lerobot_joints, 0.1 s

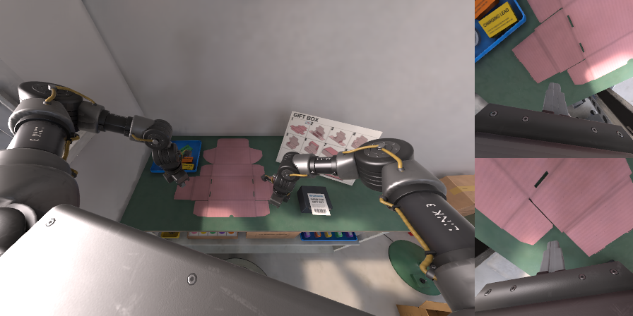R joints 78 2 -125 80 -53 -7 94, 474 -60 815, 0 1 -100, 97 -23 0, 0. L joints 89 53 -123 118 -60 -16 123, 393 363 913, 0 0 -100, -46 -89 0, 0. Torso joints 853. Base. Camera 123 22 1543, 60 18 -78, 29 -96 0
{"right_j1.pos": 77.8, "right_j2.pos": 1.6, "right_j3.pos": -124.7, "right_j4.pos": 80.5, "right_j5.pos": -53.4, "right_j6.pos": -6.6, "right_j7.pos": 93.5, "right_grip.pos": 0, "left_j1.pos": 89.1, "left_j2.pos": 53.3, "left_j3.pos": -123.2, "left_j4.pos": 118.4, "left_j5.pos": -59.9, "left_j6.pos": -15.8, "left_j7.pos": 123.5, "left_grip.pos": 0, "t1.pos": 852.8, "forward.pos": 0.0, "left.pos": 0.0, "turn_left.pos": 0.0}

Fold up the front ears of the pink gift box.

{"right_j1.pos": 77.5, "right_j2.pos": 1.8, "right_j3.pos": -124.1, "right_j4.pos": 80.2, "right_j5.pos": -53.8, "right_j6.pos": -6.9, "right_j7.pos": 93.2, "right_grip.pos": 0, "left_j1.pos": 82.2, "left_j2.pos": 51.4, "left_j3.pos": -124.7, "left_j4.pos": 116.5, "left_j5.pos": -54.0, "left_j6.pos": -21.3, "left_j7.pos": 116.0, "left_grip.pos": 0, "t1.pos": 853.1, "forward.pos": 0.0, "left.pos": 0.0, "turn_left.pos": 0.0}
